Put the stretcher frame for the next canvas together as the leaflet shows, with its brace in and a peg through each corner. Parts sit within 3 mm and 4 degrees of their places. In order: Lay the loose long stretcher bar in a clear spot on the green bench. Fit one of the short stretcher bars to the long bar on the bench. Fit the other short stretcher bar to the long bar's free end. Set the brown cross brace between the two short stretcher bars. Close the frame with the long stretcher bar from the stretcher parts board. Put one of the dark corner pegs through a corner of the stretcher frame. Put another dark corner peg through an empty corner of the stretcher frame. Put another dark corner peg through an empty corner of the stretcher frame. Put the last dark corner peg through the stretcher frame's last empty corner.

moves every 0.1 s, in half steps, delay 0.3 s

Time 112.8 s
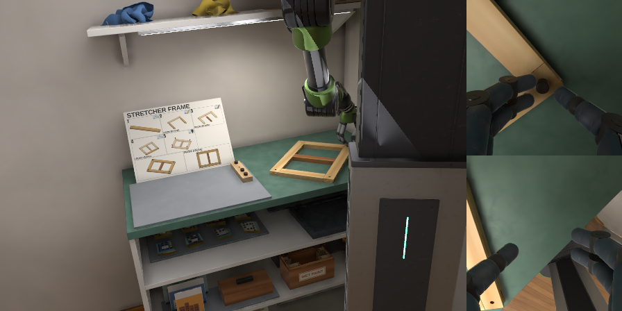C522 R619650594506600497588493453055t500464645i512536647m488536647e650605504 L614660645500600500596500528022t500520645i512482646m488481646e565591560

L339488462
L322494458
L317496457
L314498456499500503500
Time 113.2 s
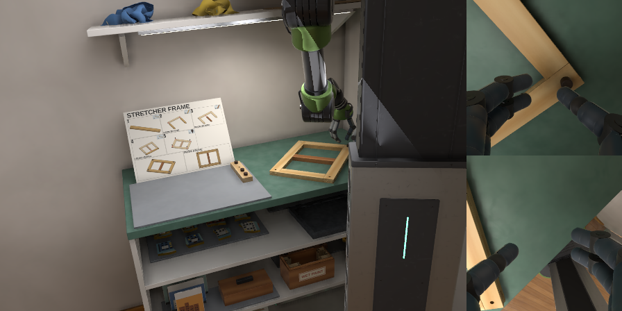C522 R619650594506600497588493453055t500464645i512536647m488536647e650605504 L603656643500600500596499528026t500522645i512479646m488479646e560595555

L314498456
L314498456
L313498455
L313498455
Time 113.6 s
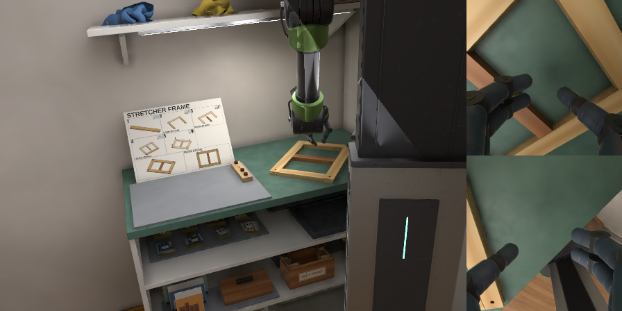C522 R618650594506600497588493453055t500464645i512536647m488536647e650605504 L576655637501600501596499528026t500522645i512479646m488478646e550600546

L313500455
L314498456
L312498458
L312498458
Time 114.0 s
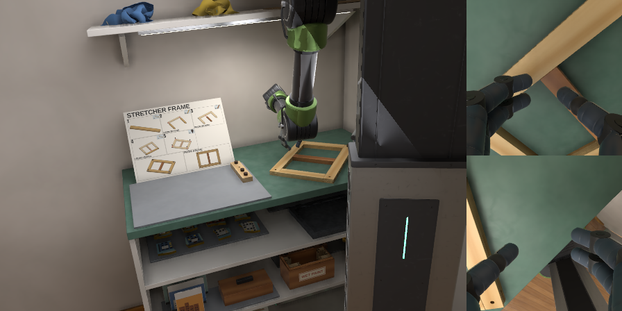C522 R619650594506600497588493453055t500464645i512536647m488536647e650605504 L547655631500600501596500528026t500522645i512479646m488478646e542602540

L314498456
L322500458
L350502464
L383502471
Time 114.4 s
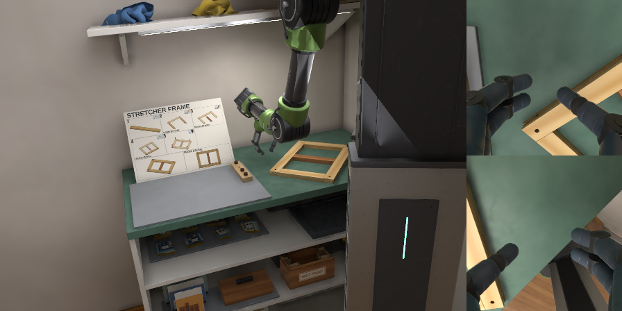C522 R618650594506600497588493453055t500464645i512536647m488536647e650605505 L518655625500600501596500528026t500522645i512479646m488478646e535602539

L428502480
hold
hold
hold
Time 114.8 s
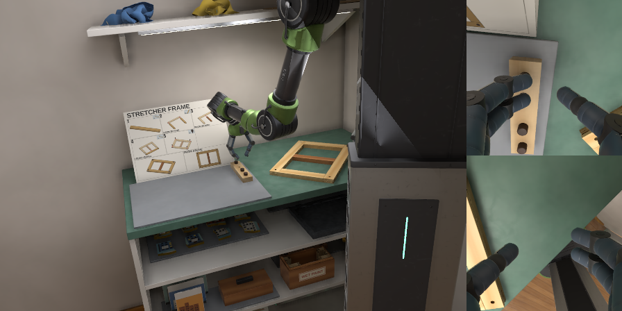C522 R618650594506600497588493453055t500464645i512536647m488536647e650605505 L493655619500600500596500528026t500522645i512479646m488478646e525599542

hold
hold
L502516499t500496500i500504500m500505500
L502530499
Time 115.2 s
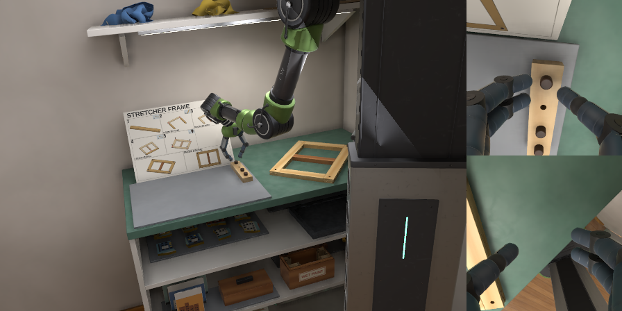C522 R618650594506600497588493453055t500464645i512536647m488536647e650605505 L489656618500600500596500528026t500522645i512479646m488478646e523598543

L504532499i500504500m500505500
L504520499t500496500i500504500m500505500
L507508500t500496500i500504500m500505500
L507502500i500504500m500505500
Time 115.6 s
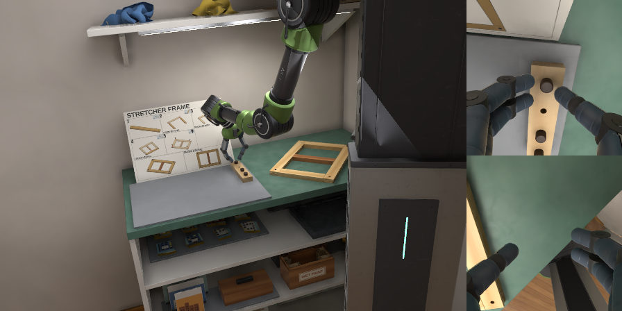C522 R618650594506600497588493453055t500464645i512536647m488536647e650605505 L489658618500600500596500528020t500519645i512482646m488482647e523598543

Lt500496500i500504500m500505500
Lt500496500i500504500
L503498498t500496500
Lt500499499i500501499m500502499
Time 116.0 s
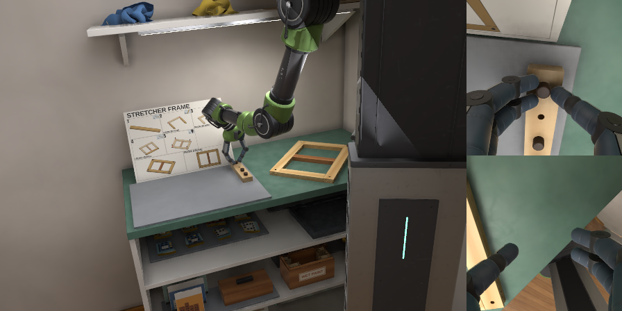C522 R618650594506600497588493453055t500464645i512536647m488536647e650605505 L489660618500600500596500528011t500515645i512486646m488488647e523598543

Lt500496498i500503498m500504498
Lt500493497i500506498m500507497
Li500505498m500506498
Li500505498
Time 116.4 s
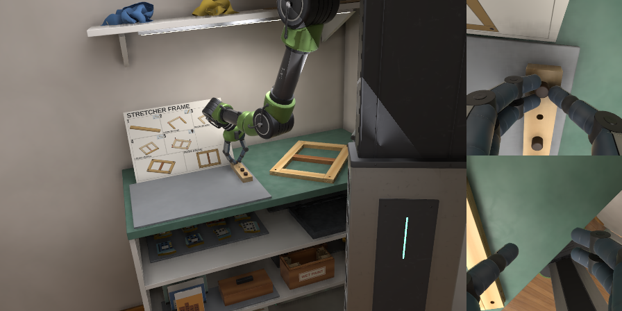C522 R618650594506600497588493453055t500464645i512536647m488536647e650605505 L490660618500600500596500528007t500513645i512488646m488490647e524598543

Li500506498
hold
hold
L503498498
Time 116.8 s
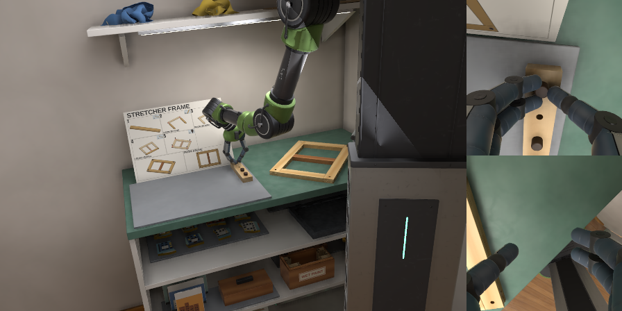C522 R618650594506600497588493453055t500464645i512536647m488536647e650605505 L490660618500600500596500528005t500512644i512489646m488491646e524598543

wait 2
L502486496
L501474497
L501456497
L504446499500498500500
L520452509500496500500
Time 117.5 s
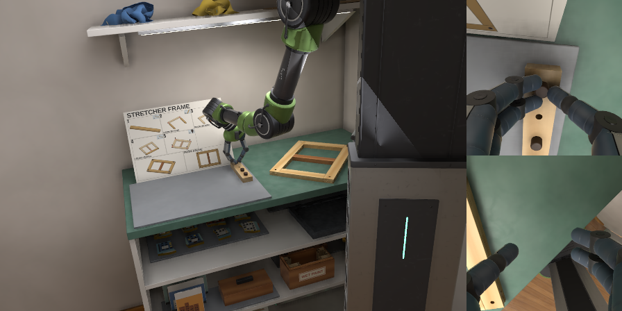C522 R618650594506600497588493453055t500464645i512536647m488536647e650605505 L490660618500600500596500528004t500512645i512489646m488492646e524598543

L542468525500492500500
L578482550499486498500
L609490572500478500500
L633494587500474500500
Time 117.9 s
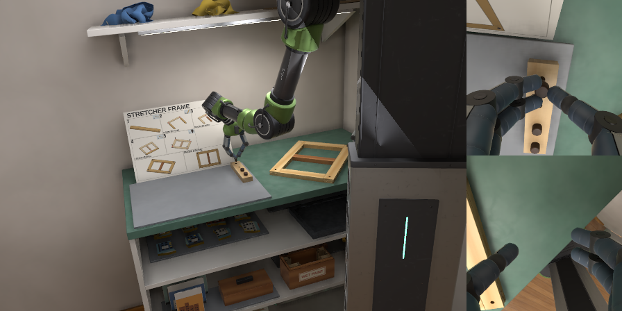C522 R618650594506600497588493453055t500464645i512536647m488536647e650605505 L490654619499600500596500529004t500512645i512489646m488492646e524598543

L648496595500472500500
L654496598502470499500
L655498599502470499500
L655498599502470499500
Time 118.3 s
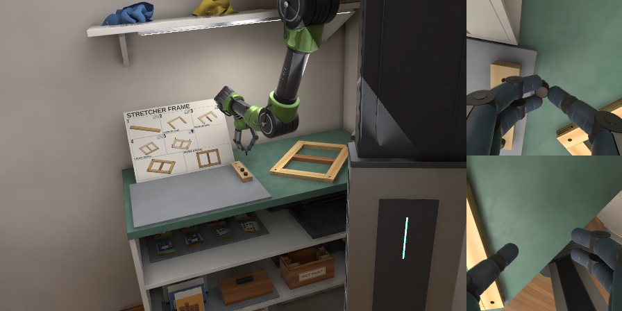C522 R618650594506600497588493453055t500464645i512536647m488536647e650605505 L504652628499600499593501538004t500512645i512489646m488492646e529599545

L655498602502470499500
L656496601502470499500
L655498602504470499500
L652506597504470499500
